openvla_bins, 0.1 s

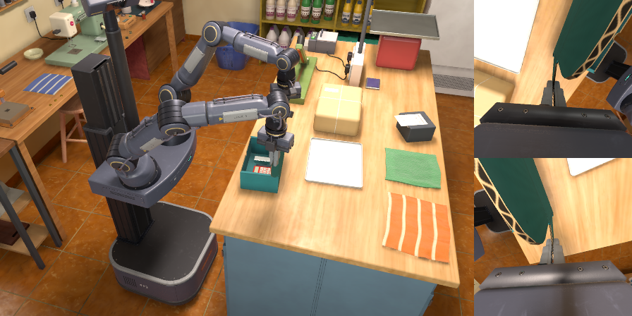R 125 12 1364, 2 76 65, 88 29 -36, 2. L 182 -179 1583, 2 76 65, -100 7 -6, 2. Base. Camera 1938, -2 -76 -65

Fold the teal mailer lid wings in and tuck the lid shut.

126 127 129 128 139 137 8 125 128 127 128 117 119 8 128 128 128
